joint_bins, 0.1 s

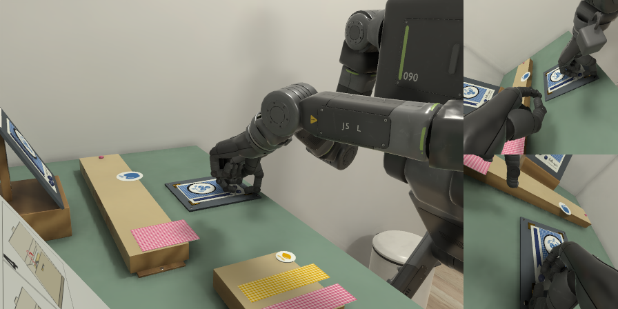R joints -2 13 -15 130 -15 -97 44, 361 -231 2, 0 0 -100, 86 -50 0, 9, tips 17 28 106, 18 62 106, 7 43 71, -9 41 63, -21 40 57. L joints 75 22 -86 92 80 -45 -9, 458 -77 91, 3 -12 -99, -25 96 -12, 0, tips 33 -78 95, 29 -110 121, 5 -41 64, -10 -38 59, -22 -38 55. Torso joints 315. Base. Camera 810 545 402, -46 -83 -32, -88 47 4

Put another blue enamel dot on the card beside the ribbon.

128 128 128 128 128 128 128 45 128 128 128 128 129 128 128 128 129 128 128 129 128 128 129 128 128 128 128 128 128 128 0 128 128 128 128 128 128 128 128 128 128 128 128 128 128 128 128 128 128 128
